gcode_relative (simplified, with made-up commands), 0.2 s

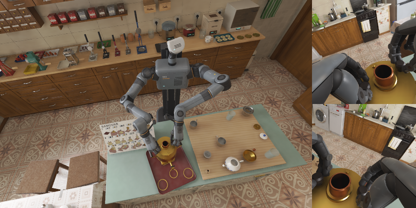R 683 -131 277, -7 34 -94, 97 25 1, 18, tips 16 30 122, 25 64 124, 6 64 124, -13 40 65. L 640 -31 277, 9 -33 -94, -97 -25 -1, 17, tips 18 -32 123, 25 -65 124, 6 -65 123, -13 -40 64. Base. Camera 1034 -65 1238, -60 -7 -80, -1 100 -8

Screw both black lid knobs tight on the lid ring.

T1 G91 G1 X0.2 Y0.7 Z-0.5 A0.1 B0.0 C-16.9 S0.9
T1 M100 (thumb) 1.0 3.5 -1.2
T1 M100 (index) -0.1 -2.0 -0.3
T1 M100 (middle) 0.0 -2.1 -0.2
T1 M100 (ring) 0.0 0.1 -1.2
T2 G91 G1 X-0.5 Y-0.3 Z-1.1 A-0.3 B0.2 C-17.6 S1.0
T2 M100 (index) 0.0 2.0 -0.4
T2 M100 (middle) 0.0 1.7 -0.4
T2 M100 (ring) -0.1 -0.2 -2.3
